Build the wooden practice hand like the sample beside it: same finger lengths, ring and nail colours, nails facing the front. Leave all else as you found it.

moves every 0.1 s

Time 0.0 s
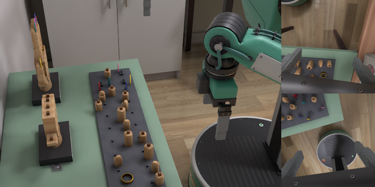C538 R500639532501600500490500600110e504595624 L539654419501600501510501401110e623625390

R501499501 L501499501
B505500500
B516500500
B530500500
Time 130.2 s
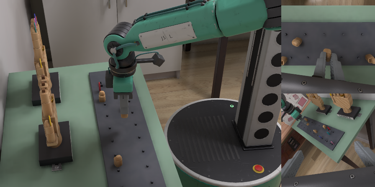C538 R481633572477556420420536548110e490621707 L487677456500600500499500400011e569586432

L483450500499527500500
L476451500499535500500
L471454500500540499500
L468457499500543499500
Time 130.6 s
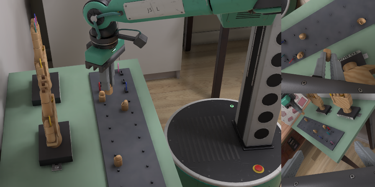C538 R480633573477556420421536549110e490621707 L475656455501600500447500415011e565580435

L465459499500545500500
L462462499500543501500
L460465498500539501500
L457469497500532500500
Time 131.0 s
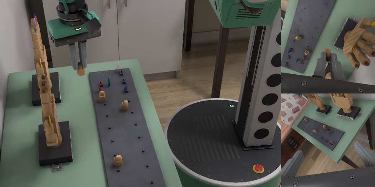C538 R480633573477556420420536549110e490621707 L458640454501600500408501461011e552575441

L455474497499525500500
L458482497499515501500
L464488497500507501500
L475494497
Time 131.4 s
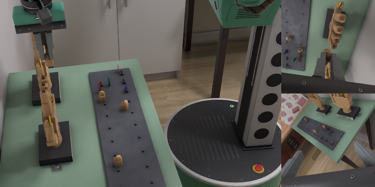C538 R480633573477556420421536549110e490621707 L441633452501600500402501479011e535574451

L485499498
L494500499
hold
hold
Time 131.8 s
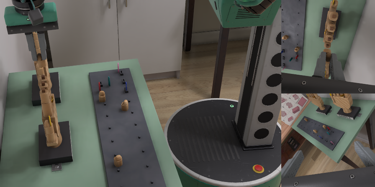C538 R481633573477556420420536548110e490621707 L438634451500600500402500479011e531575453

hold
L501506500
L501513500
L501517500
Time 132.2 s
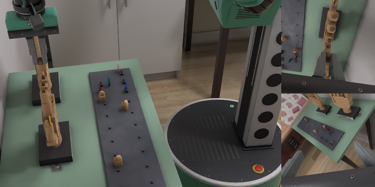C538 R480633573477556420420536548110e490621707 L438638451500600500402500479011e531576453

L501516500
L502512501
L502507501
L501506501
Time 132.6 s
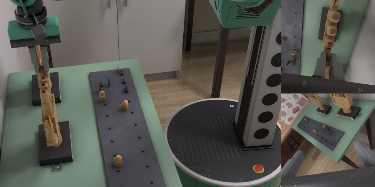C538 R480633573477556420420536548110e490621707 L438643451500600500402500479011e531577451

L501508501
L501512501
L501515500
L501516500
